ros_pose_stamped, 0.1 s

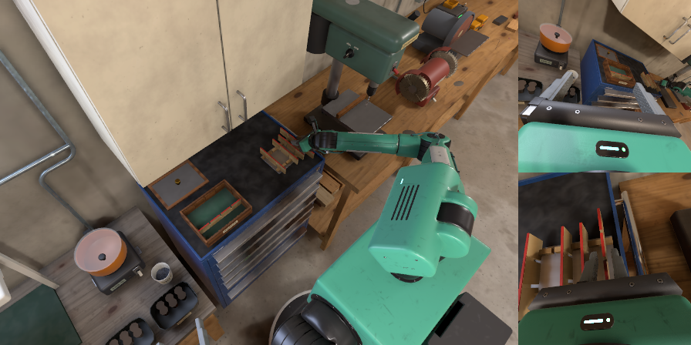R 669 -371 36, 75 1 -66, 1 -100 0, 24. L 301 437 248, 90 -35 -27, -24 -90 37, 110. Base. Camera 86 355 1134, 43 -37 -83, -66 -75 -1
right_pose: {position: {x: 0.6695, y: -0.3709, z: 0.0362}, orientation: {x: -0.911, y: -0.005, z: -0.412, w: 0.005}}
right_gripper: {position: 0.0243}
left_pose: {position: {x: 0.3014, y: 0.4370, z: 0.2480}, orientation: {x: 0.798, y: 0.009, z: 0.559, w: 0.225}}
left_gripper: {position: 0.1100}
base: {forward: 0.0000, left: 0.0000, turn_left: 0.000}

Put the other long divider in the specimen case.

right_pose: {position: {x: 0.6697, y: -0.3707, z: 0.0359}, orientation: {x: -0.911, y: -0.006, z: -0.412, w: 0.005}}
right_gripper: {position: 0.0033}
left_pose: {position: {x: 0.3015, y: 0.4372, z: 0.2479}, orientation: {x: 0.798, y: 0.009, z: 0.560, w: 0.225}}
